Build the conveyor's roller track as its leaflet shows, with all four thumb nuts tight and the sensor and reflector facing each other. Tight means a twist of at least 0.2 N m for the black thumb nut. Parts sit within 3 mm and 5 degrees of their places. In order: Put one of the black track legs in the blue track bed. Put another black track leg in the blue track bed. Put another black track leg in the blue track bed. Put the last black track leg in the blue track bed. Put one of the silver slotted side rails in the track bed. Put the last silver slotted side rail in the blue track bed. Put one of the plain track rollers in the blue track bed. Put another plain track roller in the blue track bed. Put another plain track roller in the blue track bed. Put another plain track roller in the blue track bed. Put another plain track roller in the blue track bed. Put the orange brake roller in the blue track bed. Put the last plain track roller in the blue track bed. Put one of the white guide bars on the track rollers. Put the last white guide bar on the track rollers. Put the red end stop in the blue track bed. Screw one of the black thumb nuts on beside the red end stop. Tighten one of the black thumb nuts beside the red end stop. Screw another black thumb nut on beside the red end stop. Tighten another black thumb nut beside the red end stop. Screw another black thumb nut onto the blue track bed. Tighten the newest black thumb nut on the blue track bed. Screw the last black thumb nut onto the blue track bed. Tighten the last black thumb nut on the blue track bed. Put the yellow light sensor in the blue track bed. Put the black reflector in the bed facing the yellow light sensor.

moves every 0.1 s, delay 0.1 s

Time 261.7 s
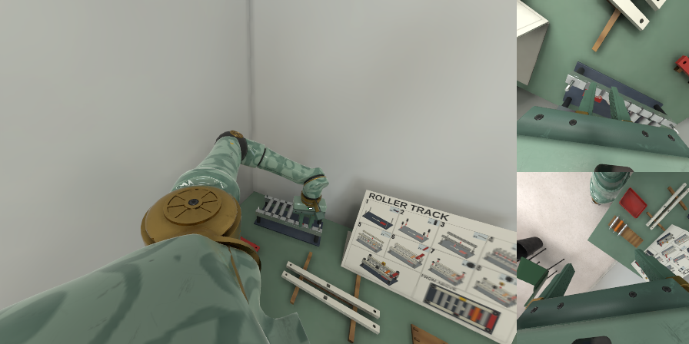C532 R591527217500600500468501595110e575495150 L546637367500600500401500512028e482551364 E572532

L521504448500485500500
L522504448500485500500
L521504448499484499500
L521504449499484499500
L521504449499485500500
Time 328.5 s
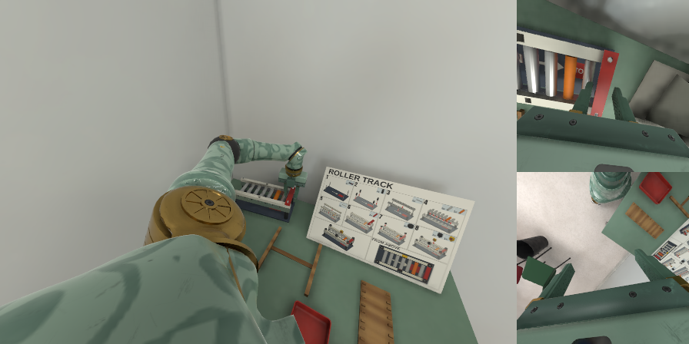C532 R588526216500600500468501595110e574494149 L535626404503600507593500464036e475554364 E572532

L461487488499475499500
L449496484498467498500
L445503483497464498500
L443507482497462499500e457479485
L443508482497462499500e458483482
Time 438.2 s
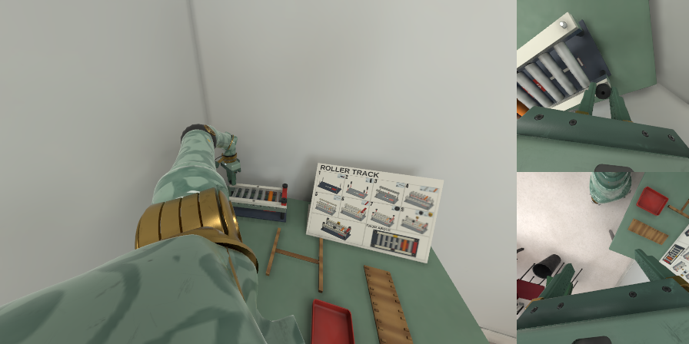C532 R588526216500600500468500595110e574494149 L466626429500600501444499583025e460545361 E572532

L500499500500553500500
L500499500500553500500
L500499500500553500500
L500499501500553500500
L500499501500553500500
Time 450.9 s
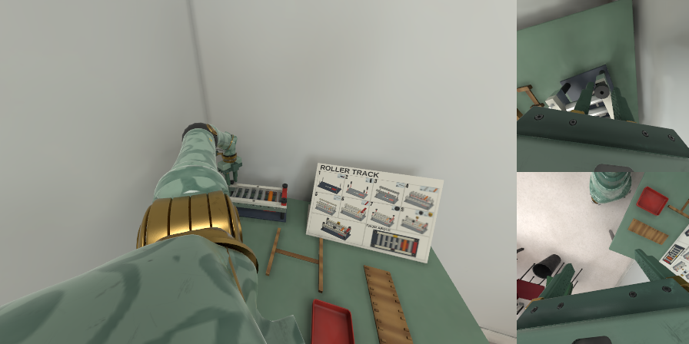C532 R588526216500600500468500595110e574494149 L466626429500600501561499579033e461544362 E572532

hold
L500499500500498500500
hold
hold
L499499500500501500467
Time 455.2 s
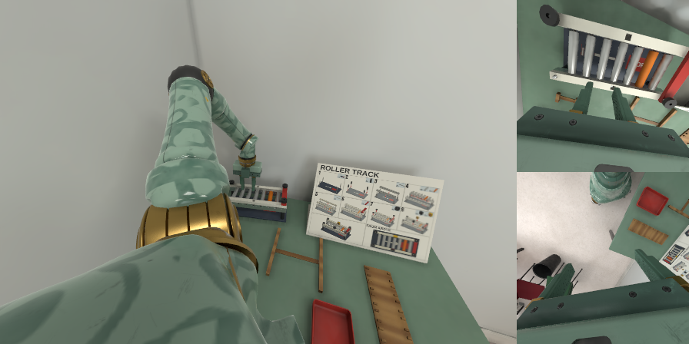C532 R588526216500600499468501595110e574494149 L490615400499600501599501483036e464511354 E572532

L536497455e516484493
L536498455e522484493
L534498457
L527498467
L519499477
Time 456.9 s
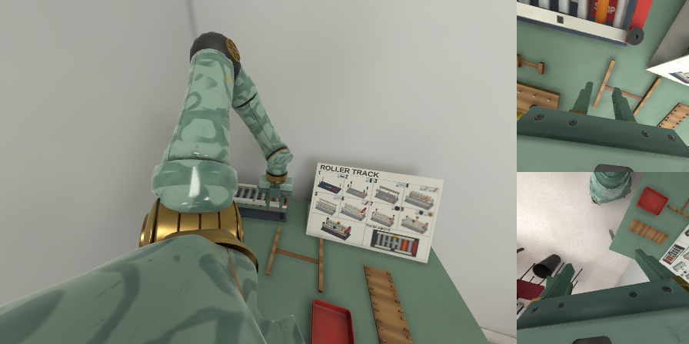C532 R588526216500600500468500595110e573494149 L514614370499600500598501483036e479500349 E572532

R498483499e496483500 L499483500e498484500
R498477500e494477500 L499476500501500499500e497479499
R499473500e493475502 L499473499e495477497
R500475500e494476501 L500475499e496478498
R500477500e495477501 L500477500e498479499
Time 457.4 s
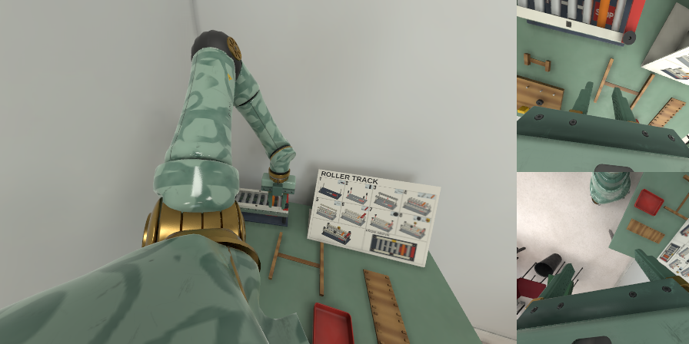C532 R591524217500600500468500595110e574494150 L517612371500600501598500483036e481500349 E572532

R500480500e496479500 L500480500e499481500
R500480500e496479500 L500479500e498482500
R500480500e497479500 L500480500e498482501
R501482500e498480499 L500482500e500482502
R501487500e500483499 L500487500e502486503
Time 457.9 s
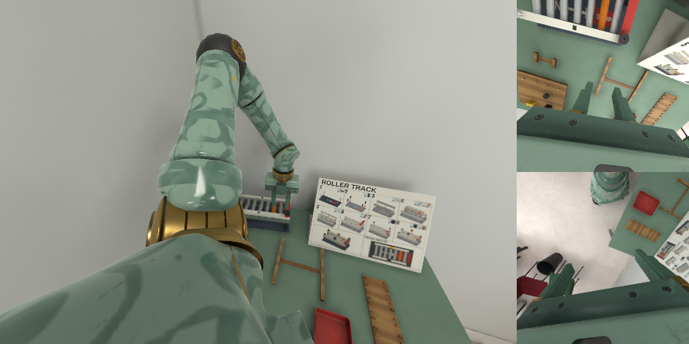C532 R594525218500600500468500595110e575494152 L520613372500600501598500483036e482501350 E572532

Le502493502
hold
hold
hold
hold
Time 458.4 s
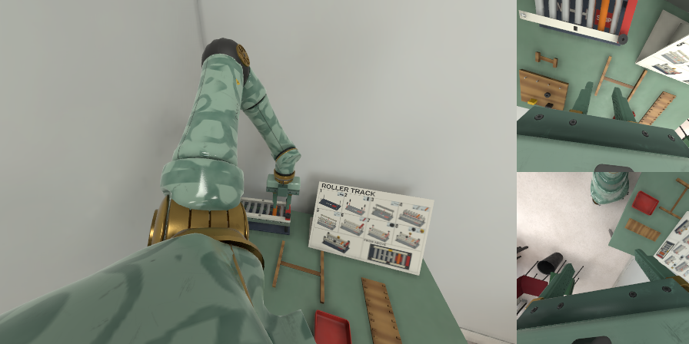C532 R595527218500600499468501595110e575493152 L521615373500600501598500483036e484502351 E572532

L499499499
B502500499
B506499498
R501500500 L501500500499500501500 B510498497
B514497495
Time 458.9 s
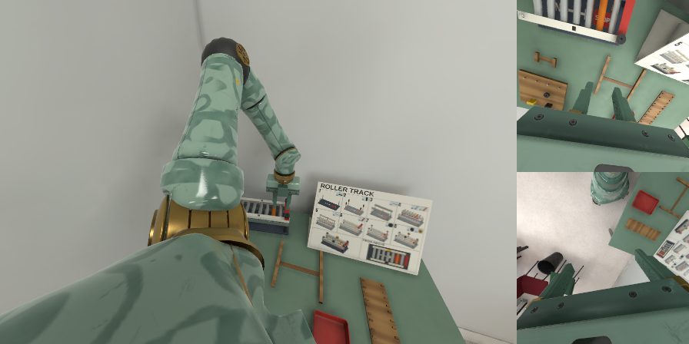C532 R595526218500600500468501595110e576493152 L521614373500600501598500483036e484501351 E572532

L501500500500500500500 B518497494
B521496493
L500499500 B524496492
B527495491
B529494491
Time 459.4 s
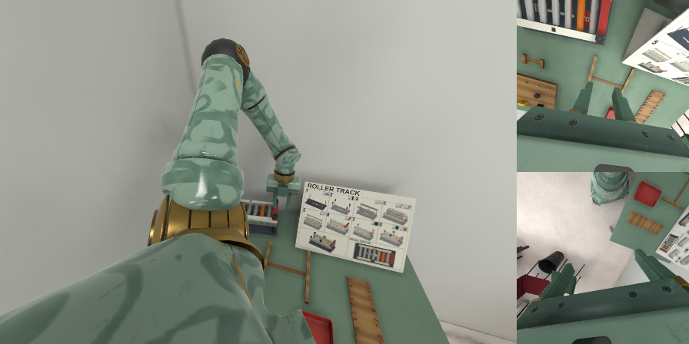C532 R595526218500600500468501595110e575493152 L521614373500600501598500482036e482502351 E572532

B530494490
B530495490
B530494490
B530494490
B529495490
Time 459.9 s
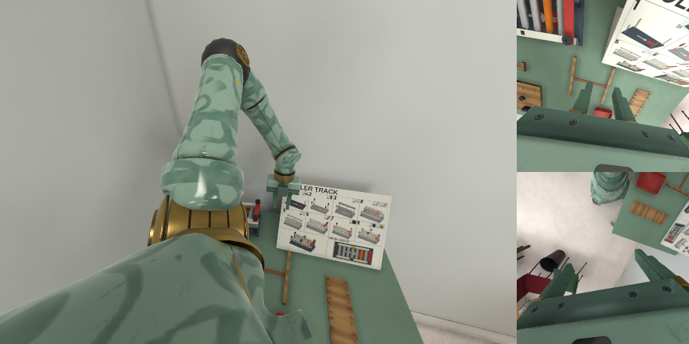C532 R595526218500600499468501595110e574493152 L521615373500600500598500483036e482502351 E572532

B527495491
B525495492
B523496493
B519497494
B515497495
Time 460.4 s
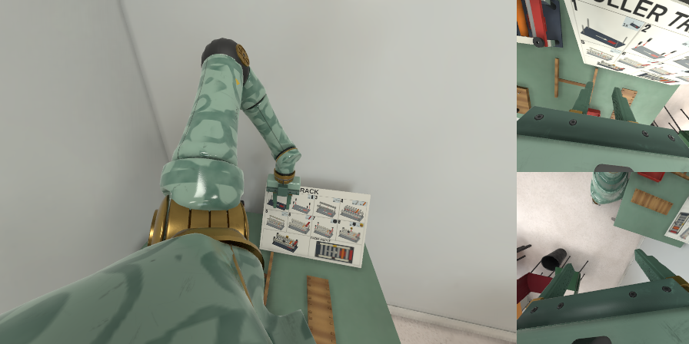C532 R595527218500600500468500595110e574493152 L521614373499600501598501483036e482502351 E572532

B511498496
B507499498
hold
hold
hold
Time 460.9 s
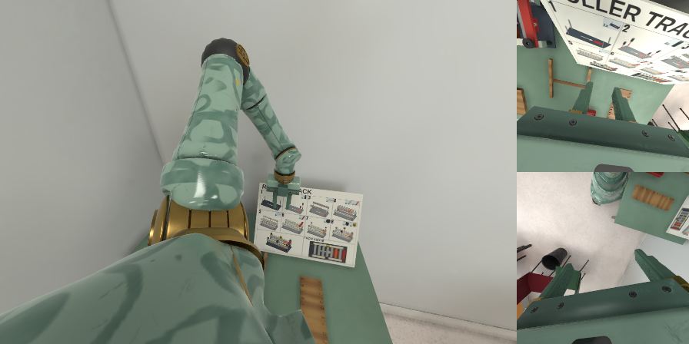C532 R595527218500600500468500595110e575493152 L521614373499600501598501483036e483502351 E572532

hold
hold
B500499501
B499494506
B498485514
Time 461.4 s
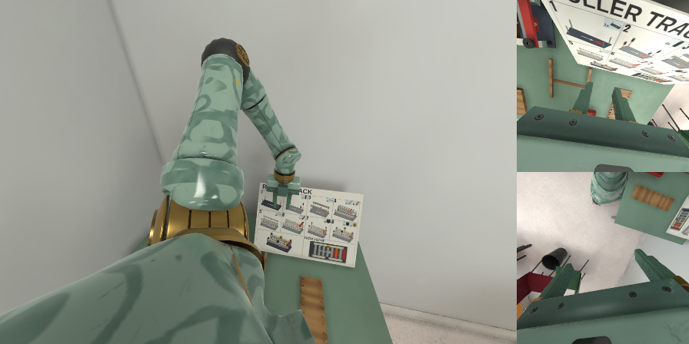C532 R595526218500600499468501595110e575493152 L521615373500600500598500483036e484502351 E572532

B497475524
B496467533
B495459540
B495454545
B495450548
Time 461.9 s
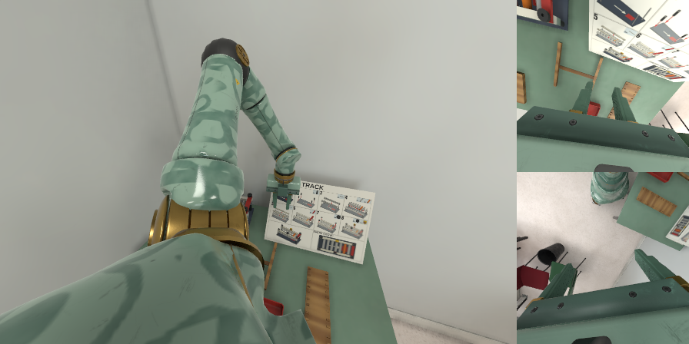C532 R595526218500600499468501595110e574493153 L521615373500600500598500483036e486502354 E572532

B495449549
B495450548
B496454545
B496460540
B496467532
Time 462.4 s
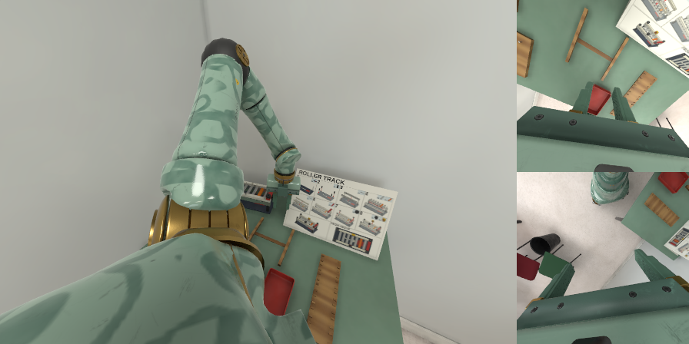C532 R595526219500600500468500595110e574493154 L521614373500600501598500483036e485502354 E572532

B497475523
B498485514
hold
hold
hold
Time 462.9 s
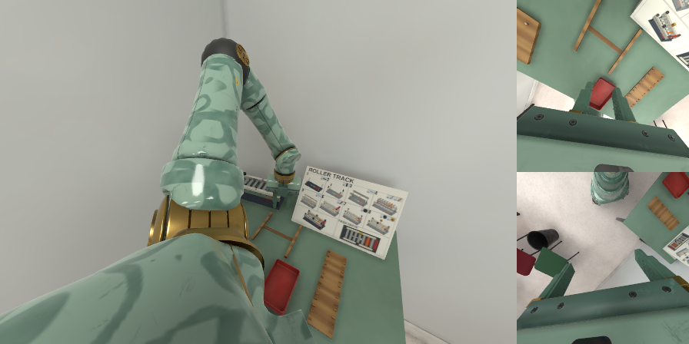C532 R595527219500600500468500595110e575493153 L521614373500600501598500483036e484502352 E572532

hold
hold
hold
hold
hold
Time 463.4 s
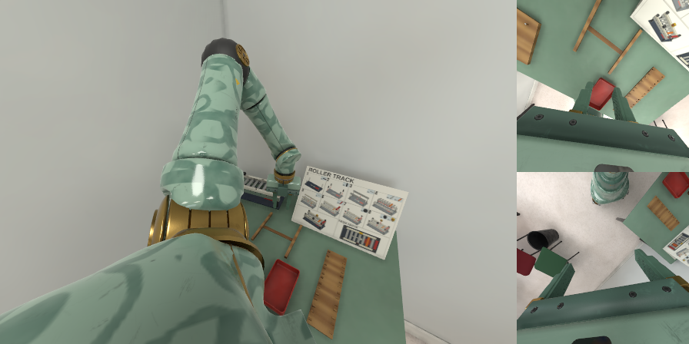C532 R595526218500600500468500595110e575493152 L521614373500600501598501483036e484502351 E572532

hold
hold
L492504501500499500500
L482509505500497500500
L469516509500495500500
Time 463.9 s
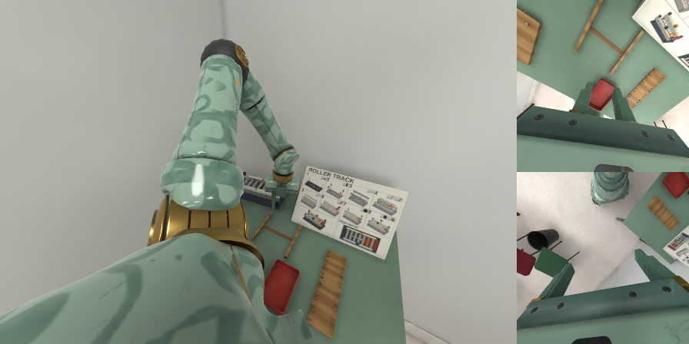C532 R595527218500600500468500595110e575493152 L519616373499600500599501484036e483502352 E572532

L459521511500494500500
L454524512500493500500
L453524513500492500500
L452524513501492500500
L452524513501492500500
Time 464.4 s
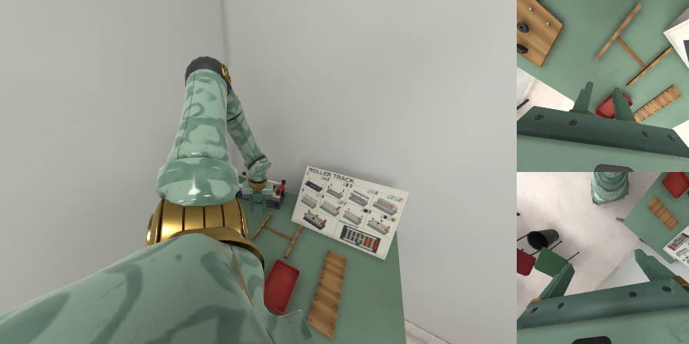C532 R595526218500600500468500595110e575493152 L496627379500600500600500497036e473508355 E572532

L452524512500492500500
L452524513500493500500
L452525513501493501500
L453525513501492501500
L453524513500492501500
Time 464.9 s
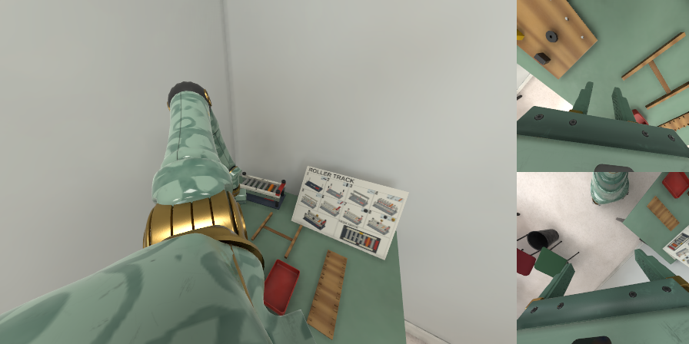C532 R595526218500600500468500595110e576493152 L471641386500600500599500511036e461520357 E572532

L453524513500493500500
L452524514501493500500
L452524514501492501500
L453525513500492501500
L458526511500493500500
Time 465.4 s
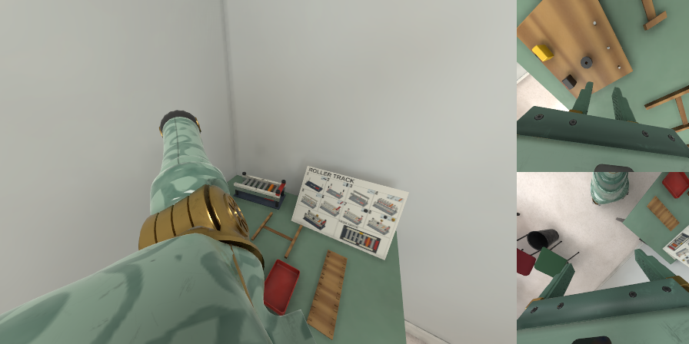C532 R595526218500600500468500595110e576493152 L445654393500600500597500525036e451535358 E572532

L474524507501496500500
L490520504
L497512501
hold
L499500499
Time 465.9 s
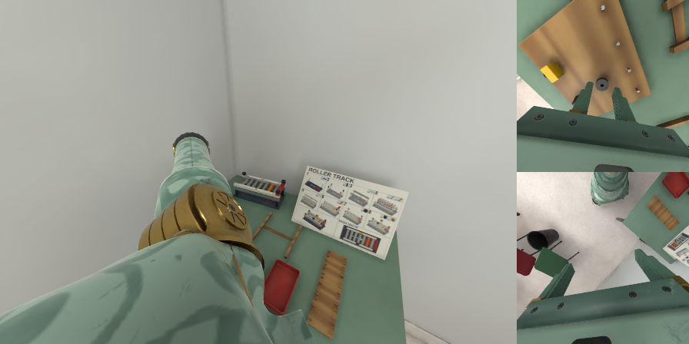C532 R595526218500600500468500595110e575493152 L436664396500600500595500530036e454550360 E572532

hold
L500501500
L500506500500501500500
L500512499500503500500
L499515499500504500500
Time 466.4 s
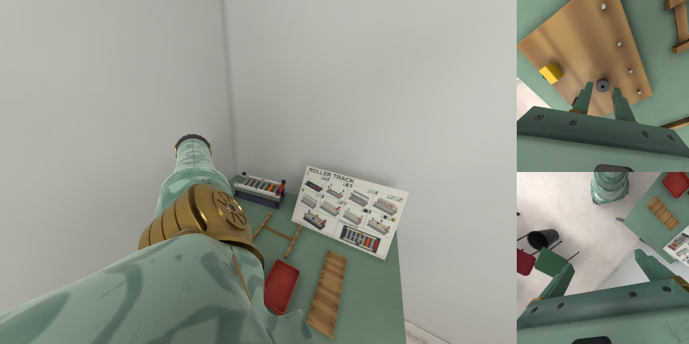C532 R595526218500600500468500595110e575493152 L436666396500600501596500529036e455551360 E572532

L499514500500504500500
L499508499
L499503499
hold
hold
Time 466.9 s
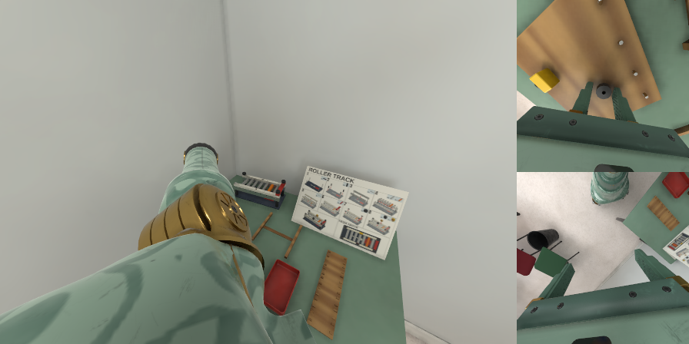C532 R595526218500600500468500595110e576493152 L435671396500600500597500525036e459558360 E572532

L500499500500500500464
hold
hold
hold
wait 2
L500490500
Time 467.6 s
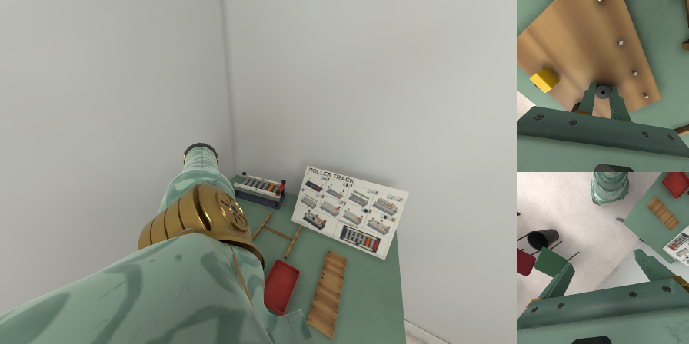C532 R595526218500600500468501595110e576493152 L435671396500600500597500525025e459557360 E572532

L498480499500498500500
Re500500500 L492470494500489500500e481466496
L486465490500478500500e481463494
L480467488499468500500e485467493
L477474486499462499500e490476494
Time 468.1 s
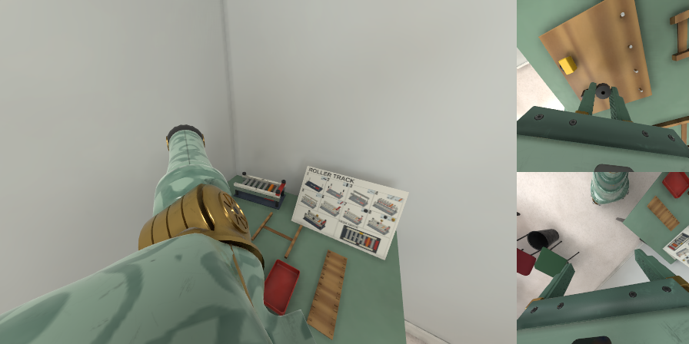C532 R595526218500600499468501595110e576493152 L431658393499600501589500545025e452544359 E572532

L475478484499460500500
L474478484499459500500
L474478484500459500500
L474478485500460500500
L475479485499460500500
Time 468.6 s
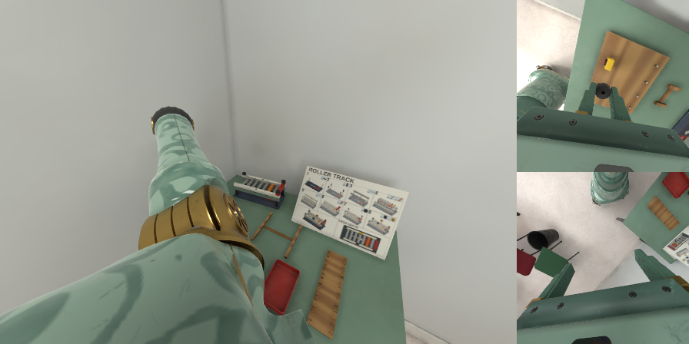C532 R595526218500600500468501595110e576493152 L418646385500600501533499594025e448533356 E572532

L477480486499462500500
L482484488499471500500
L487489492500480500500
L493495496500490500500
hold
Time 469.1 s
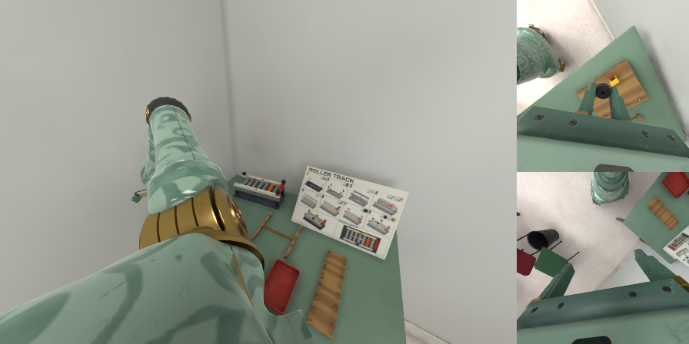C532 R595526218500600500468501595110e576493152 L408637379500600501480499598025e448527354 E572532

hold
hold
hold
B499502496
B497506490
B495511483
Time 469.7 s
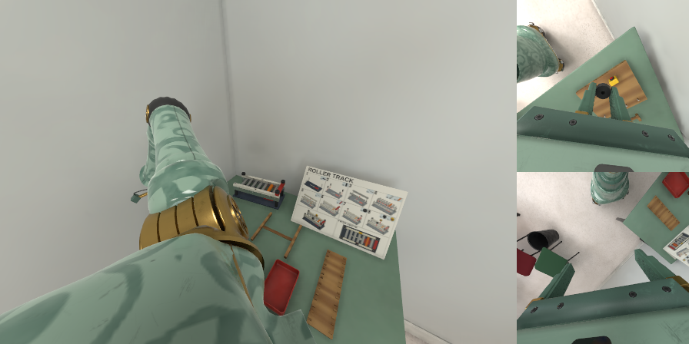C532 R595526219500600500468500595110e576493152 L408637379500600501479499598025e447527354 E572532

B493515476
B491519470
B489523464
B487526458
B486529452
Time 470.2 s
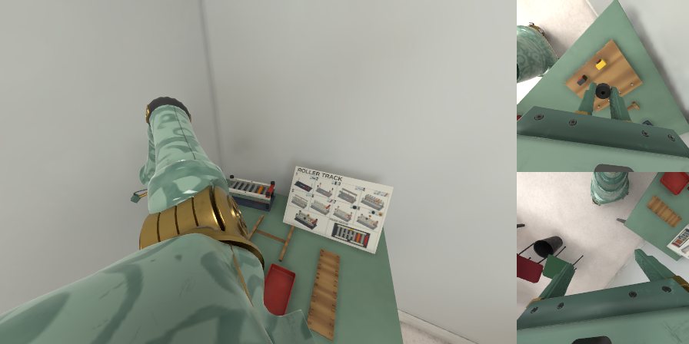C532 R595526218500600500468500595110e578493153 L408637379500600501480499598025e446527353 E572532

B485532449
B485535446
B484536443
B483537442
B483537442
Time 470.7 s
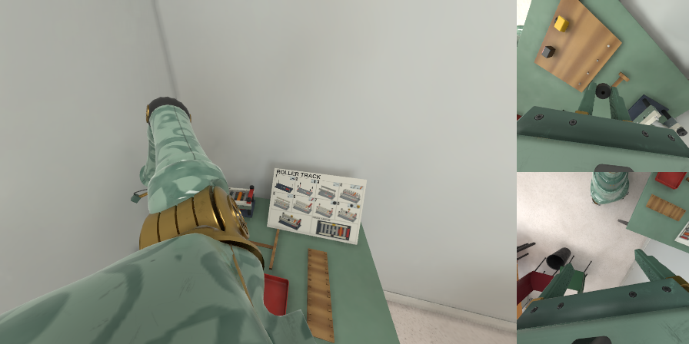C532 R595526218500600500468500595110e579493152 L408637379500600500480500598025e446527352 E572532

B484537442
B484536443
B484534445
B485532448
B486530453
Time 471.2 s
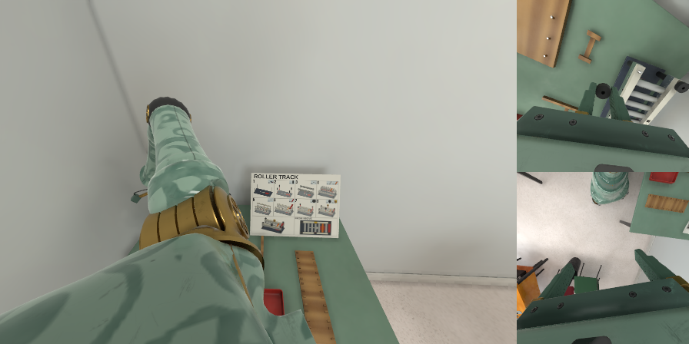C532 R595526218500600500468501595110e578493152 L408637379500600500480500598025e447527352 E572532

B488527458
B489524463
B491520468
B493515475
B494511482
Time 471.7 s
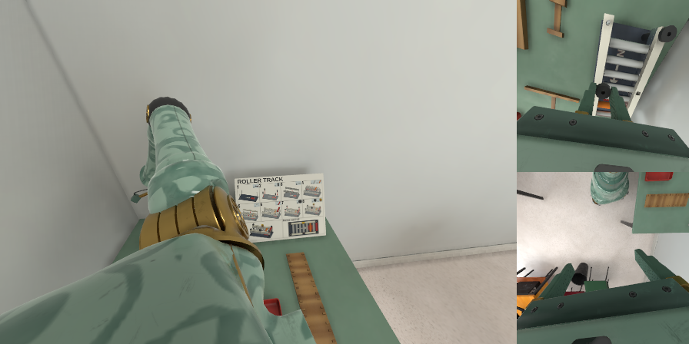C532 R595526218500600499468501595110e577493152 L408637379500600500480500598025e447527353 E572532

B496507489
hold
hold
hold
hold
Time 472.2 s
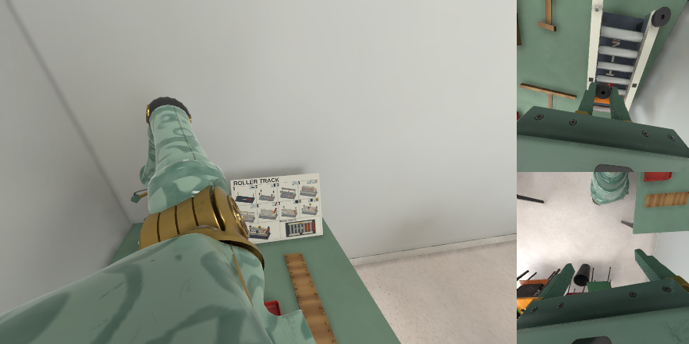C532 R595526218500600500468501595110e575493152 L408637379500600501480499598025e447527354 E572532

hold
L491500505500493500500
L483500510500485500500
L479500512500482500500
L479500512500482500500
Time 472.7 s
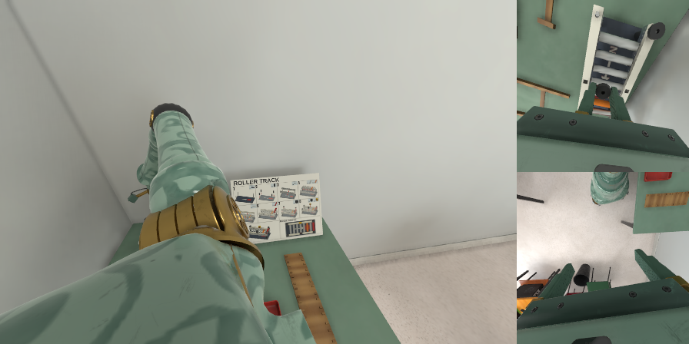C532 R595526218500600500468500595110e575493152 L403637381500600500466500594025e448531355 E572532

L480499513500482501500e510535510
Re500500500 L479499512500482501500e514544509
L475501509501478501500
L470501506501470501500
L468500499501463500500
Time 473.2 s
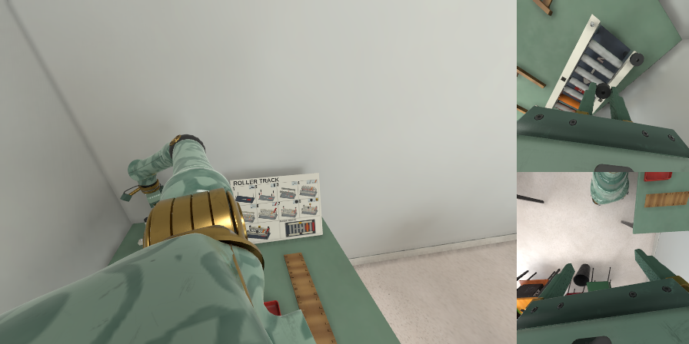C532 R595526218500600500468500595110e575493152 L392637388500600500434500575025e452551358 E572532

L472500484501459500500e482517488
L479499469501458501500e492495497
L488498456501458501500e501483505
L495501451500461500500e504484505
L498508460499470500500e501494502
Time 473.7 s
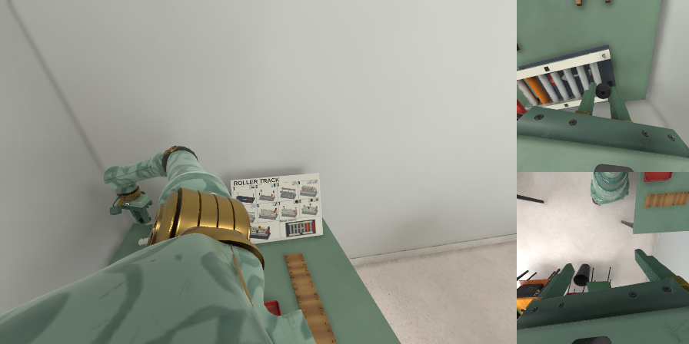C532 R595526218500600500468500595110e575493152 L381637374499600502400499510025e447558355 E572532

L498513473499480500500
L499512487499491500500
L500507496
L500503499500500500500
hold
